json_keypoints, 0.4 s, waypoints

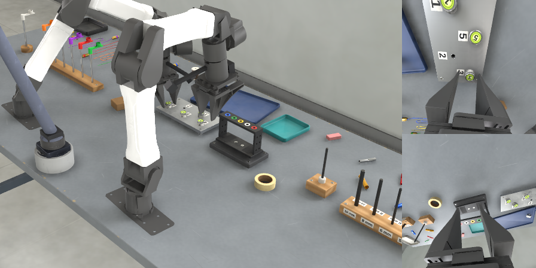R 308 -255 161, 16 0 -99, 1 100 0, 42. L 417 43 33, 1 0 -100, -100 7 -1, 39. Camera -579 -1245 885, 57 65 -51, 76 -65 3
{"right": {"points": [289.2, -254.9, 279.1, 308.3, -285.7, 160.5, 308.7, -223.6, 160.7]}, "left": {"points": [415.9, 42.8, 153.1, 387.1, 45.3, 33.0, 446.0, 41.2, 33.3]}}

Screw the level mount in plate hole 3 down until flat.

{"right": {"points": [290.6, -254.7, 278.1, 308.5, -285.3, 159.4, 308.5, -223.2, 159.6]}, "left": {"points": [414.0, 42.9, 153.1, 396.3, 44.5, 33.0, 432.9, 42.0, 33.2]}}
